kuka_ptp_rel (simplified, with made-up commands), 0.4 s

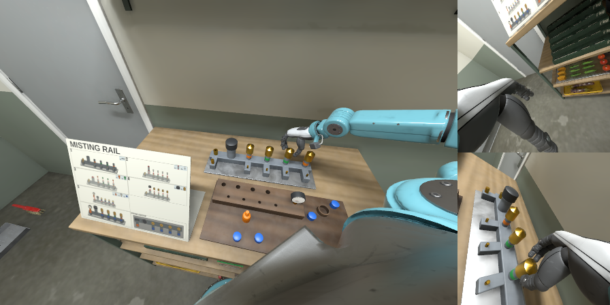R joints 68 99 -88 111 73 -30 18, 389 -498 973, 0 -1 -100, 100 5 0, 39, tips 15 20 125, 24 74 125, 6 74 126. L joints -60 35 12 113 22 -15 15, 150 400 754, 0 0 -100, -100 0 0, 96, tips 15 12 123, 21 -106 124, 4 -106 125. Torso joints 373. Base. Head -30 46. Camera 117 -40 1431, 61 -35 -71, -50 -87 0

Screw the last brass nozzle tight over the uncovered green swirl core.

R: PTP_REL {A1 1.99, A2 -3.34, A3 -0.15, A4 -11.63, A5 39.07, A6 -7.37, A7 -57.02}
